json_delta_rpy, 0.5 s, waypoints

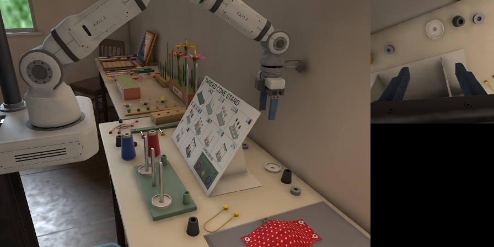R 708 -153 221, 2 0 -100, -22 -97 -1, 71. Base. Camera 156 -894 576, 31 86 -41, 94 -34 1

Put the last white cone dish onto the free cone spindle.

{"arm": {"position": {"x": 42.8, "y": -18.0, "z": -175.3}, "rotation": {"roll": -0.6, "pitch": -1.6, "yaw": -17.1}}, "base": {"forward": 0.1, "left": 0.0, "turn_left": 0.0}}
